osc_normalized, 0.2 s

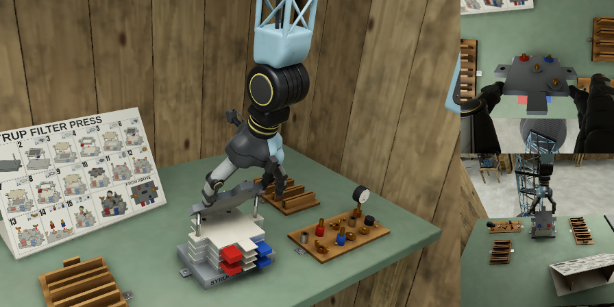R 530 381 1061, 34 12 -93, 38 -92 2, 120, tips 0 -74 176, 30 107 171, 0 69 179, -30 95 176. Base. Camera -208 553 1481, 90 -18 -40, -17 -98 6

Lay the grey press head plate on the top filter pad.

[-0.056, -0.029, -0.060, 0.032, -0.083, 0.006, -0.38, 0.000, 0.000, 0.000, 0.000, 0.000, 0.000, 0.000, 0.000, 0.000, 0.000, 0.000, 0.000, 0.000, 0.000, 0.000]
